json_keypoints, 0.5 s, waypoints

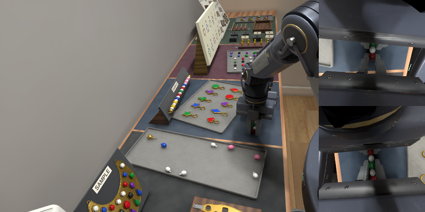R 350 -46 856, -3 56 -83, 100 4 -1, 15. L 348 -7 854, -1 1 -100, -100 -5 1, 15. Base. Camera 205 719 1440, 49 -69 -53, -85 -50 -14
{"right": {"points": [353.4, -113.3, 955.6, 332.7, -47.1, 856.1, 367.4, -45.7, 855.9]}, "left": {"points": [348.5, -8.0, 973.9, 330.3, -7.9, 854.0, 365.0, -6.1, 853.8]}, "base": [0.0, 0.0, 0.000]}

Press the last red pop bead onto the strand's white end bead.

{"right": {"points": [352.2, -110.5, 953.7, 339.7, -42.3, 855.3, 359.7, -41.5, 855.3]}, "left": {"points": [347.8, -10.6, 974.7, 337.8, -12.8, 854.7, 358.2, -11.9, 854.8]}, "base": [0.0, -0.1, 0.000]}
